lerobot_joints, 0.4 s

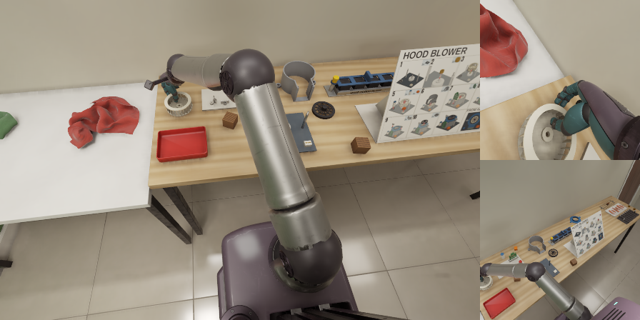R joints -17 57 15 60 -17 23 4, 717 330 26, 7 3 -100, 87 50 7, 30, tips 15 24 124, 24 69 126, 6 70 125, -10 41 66, -22 39 60. Torso joints 656. Base. Camera 11 147 646, 51 -7 -86, -13 -99 0
{"j1.pos": -17.2, "j2.pos": 57.5, "j3.pos": 14.9, "j4.pos": 60.1, "j5.pos": -17.3, "j6.pos": 22.7, "j7.pos": 4.3, "grip.pos": 31, "thumb_x.pos": 15.3, "thumb_y.pos": 24.2, "thumb_z.pos": 124.4, "index_x.pos": 24.1, "index_y.pos": 69.0, "index_z.pos": 125.8, "middle_x.pos": 6.4, "middle_y.pos": 69.7, "middle_z.pos": 125.3, "ring_x.pos": -9.8, "ring_y.pos": 40.7, "ring_z.pos": 65.8, "little_x.pos": -21.6, "little_y.pos": 38.7, "little_z.pos": 59.6, "t1.pos": 655.5, "forward.pos": 0.0, "left.pos": 0.0, "turn_left.pos": 0.0}

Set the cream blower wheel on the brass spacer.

{"j1.pos": -17.3, "j2.pos": 57.7, "j3.pos": 14.8, "j4.pos": 60.1, "j5.pos": -17.3, "j6.pos": 22.4, "j7.pos": 4.4, "grip.pos": 21, "thumb_x.pos": 15.3, "thumb_y.pos": 29.2, "thumb_z.pos": 124.4, "index_x.pos": 24.1, "index_y.pos": 62.0, "index_z.pos": 125.8, "middle_x.pos": 6.4, "middle_y.pos": 64.7, "middle_z.pos": 125.3, "ring_x.pos": -9.8, "ring_y.pos": 40.8, "ring_z.pos": 65.3, "little_x.pos": -21.4, "little_y.pos": 38.6, "little_z.pos": 59.5, "t1.pos": 655.5, "forward.pos": 0.2, "left.pos": -0.2, "turn_left.pos": 0.0}
